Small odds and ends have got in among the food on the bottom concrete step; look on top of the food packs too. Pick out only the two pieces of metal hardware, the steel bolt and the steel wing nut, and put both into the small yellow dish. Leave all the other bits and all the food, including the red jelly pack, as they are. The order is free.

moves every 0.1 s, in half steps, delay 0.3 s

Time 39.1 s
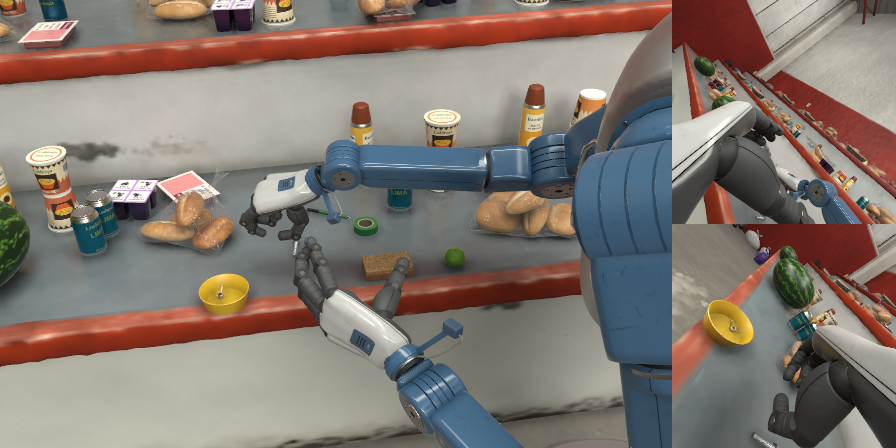C533 R457721575480594526402479501011t524543655i525590656m509562605r486557594l470555585e607667553 L503669484502486599596527501136t521515675i530352677m506351678r482350673l460353646e590689333

R541534545488502496500
R523534528492502497500
R511522511
hold
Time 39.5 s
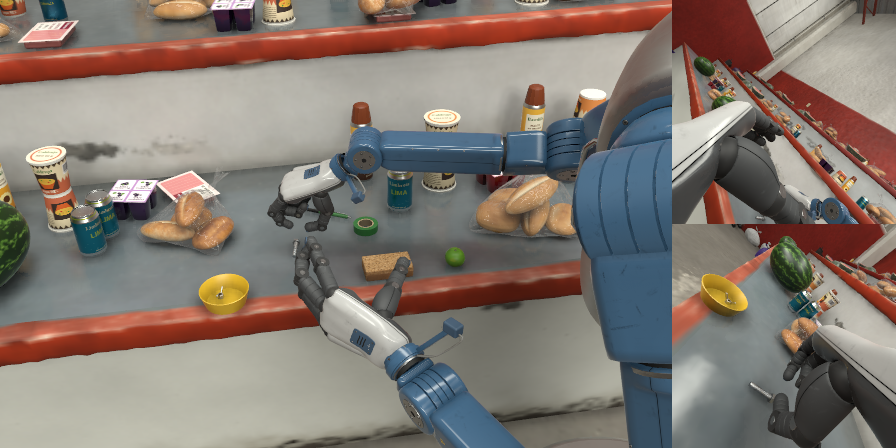C533 R471727589484598516402483505011t524543655i525590656m509562605r486557594l470555585e617664562 L503669484502486599596527501136t521515675i530352677m506351678r482350673l460353646e590689333

hold
hold
hold
hold
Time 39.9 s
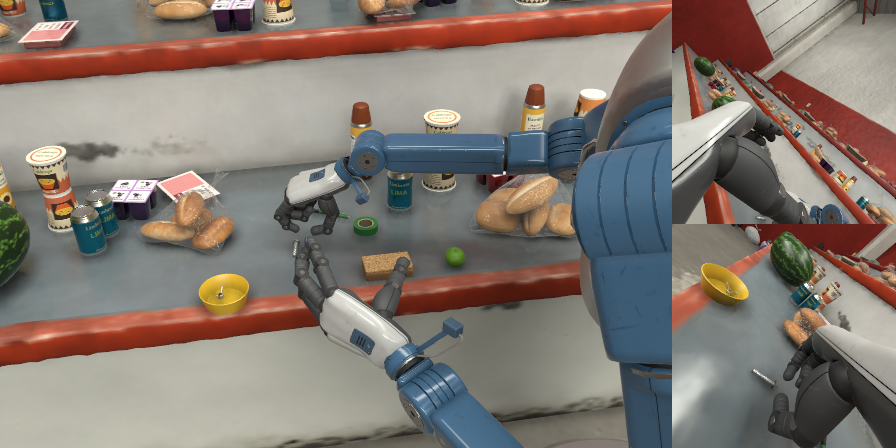C533 R473731592485598513401484506011t524543655i525590656m509562605r486557594l470555585e619663563 L503669484502486599596527501136t521515675i530352677m506351678r482350673l460353646e590689333

hold
R500498497
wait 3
R488500493500498500500
R474504487500494500500
R468514483500492500500
R474526487500492500500
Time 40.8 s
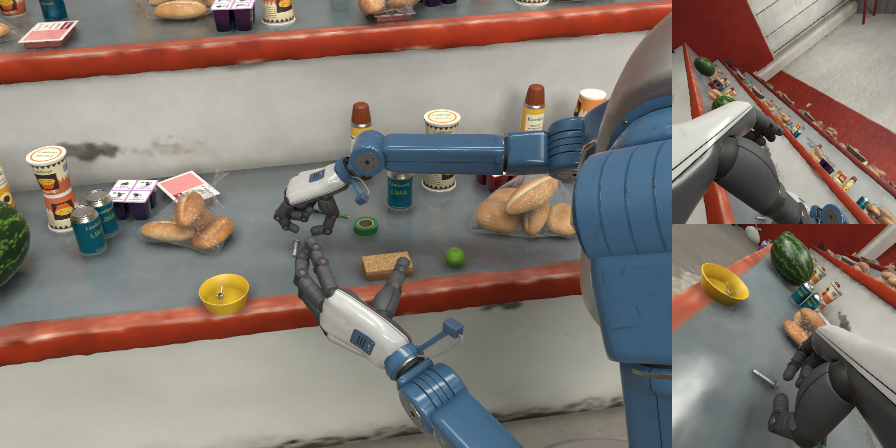C533 R473731592485598513401484506011t524543655i525590656m509562605r486557594l470555585e618663563 L503669484502486599596527501136t521515675i530352677m506351678r482350673l460353646e590689333

R486532492500494500500
R492528497 L501498498
R500522497
R501516498
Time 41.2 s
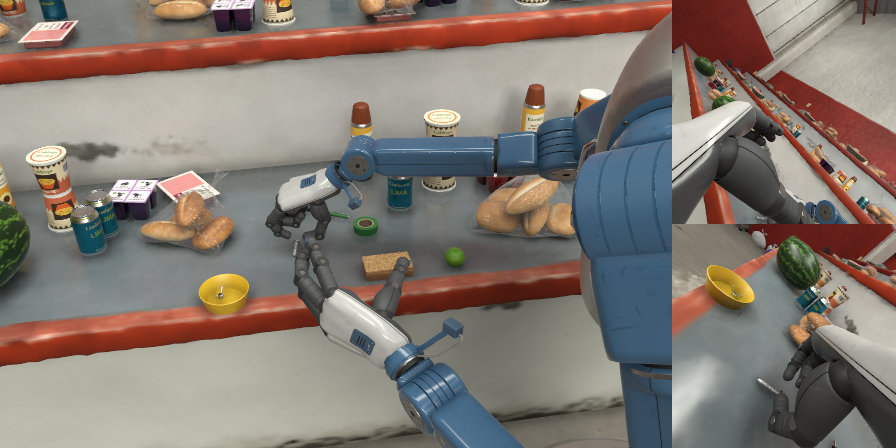C533 R467734589485598512401485501011t524543655i525590656m509562605r486557594l470555585e612663561 L503669484502486599596527502136t521515675i530352677m506351678r482350673l460353646e591689333

hold
hold
hold
Rt500506500i500497500
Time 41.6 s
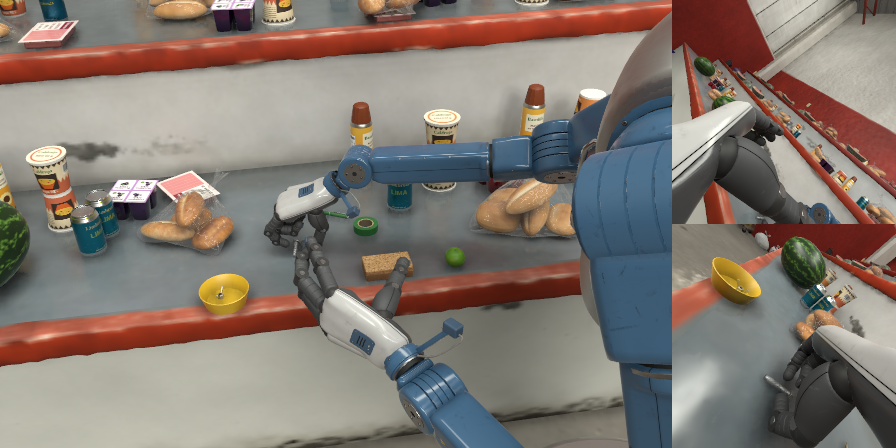C533 R466740589485598512401485500011t524543655i525590656m509562605r486557594l470555585e610663559 L503669484502486599596527501136t521515675i530352677m506351678r482350673l460353646e590689333

Rt500508500i500495500
Rt500507500
Rt500503500i500495500
Ri500495500
Rt500501500i500495500
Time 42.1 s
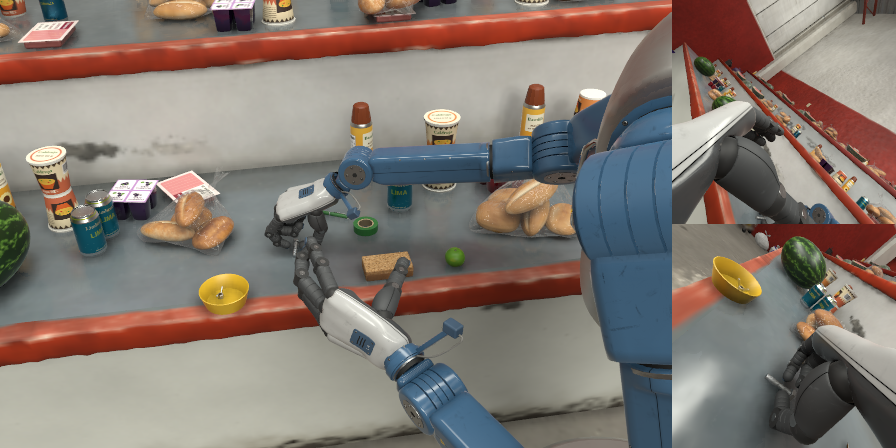C533 R466740589485598512401485500004t524549654i525587657m509562605r486557594l470555585e610663559 L503669484502486599596527501136t521515675i530352677m506351678r482350673l460353646e590689333

Rt500502500i500495500
Rt500503500i500495500
Rt500503500i500495500
Rt500499500i501494500
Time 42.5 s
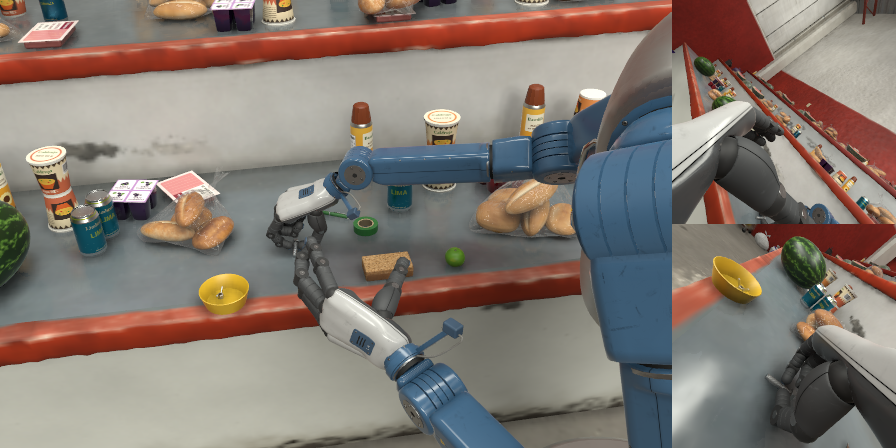C533 R466740589485598512401485500000t524551654i525582657m509562605r486557594l470555585e610663559 L503669484502486599596527501136t521515675i530352677m506351678r482350673l460353646e590689333

Rt501500499i501498498r500500499
Rt501503498i501497497m500500497r500500497l500501497
Rt501507497i501496496m500499495r500500496l501500496
Rm500500495r500500496l501501496
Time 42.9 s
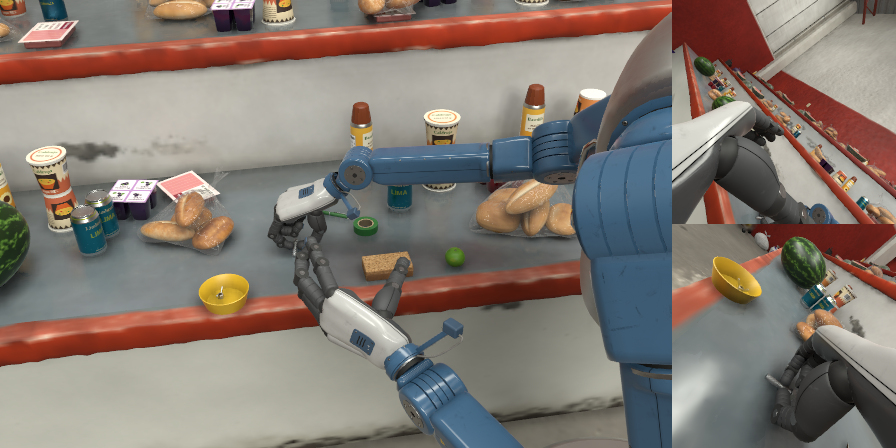C533 R466740589485598512401485500000t524552655i526578658m509561605r486557594l470555585e610663559 L503669484502486599596527501136t521515675i530352677m506351678r482350673l460353646e590689333

R501492498i500496498m500500495r500500496l501501496
R501486498t500503499i500497499m500500495r499500496
R500472500r499500496l500500497
R500460500t501504498i501496498m500500496r500501496l500501497
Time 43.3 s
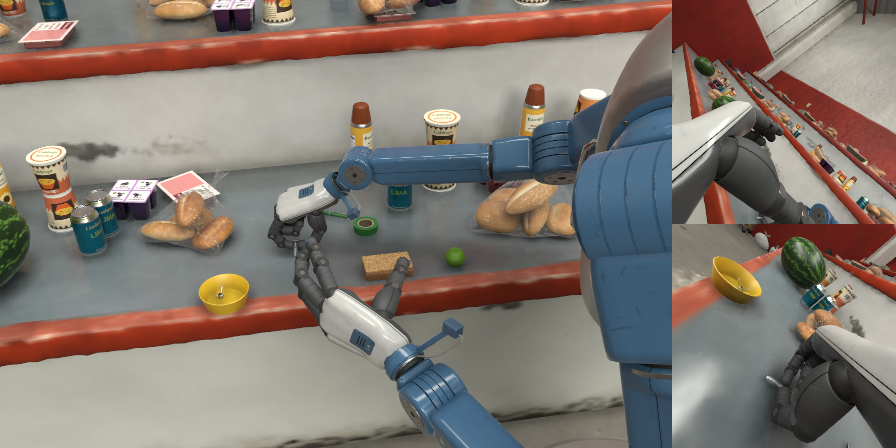C533 R466740589485598512401485500000t524553654i527578656m509561600r486557590l471556581e610663559 L503669484502486599596527501136t521515675i530352677m506351678r482350673l460353646e590689333

R500450500t501505498i501495498m500500496r500501496l500501497
R501446498t501506498m500500496r500501496l500501497
R501456498m500501496r500501497l500501497
R501476498r500501497
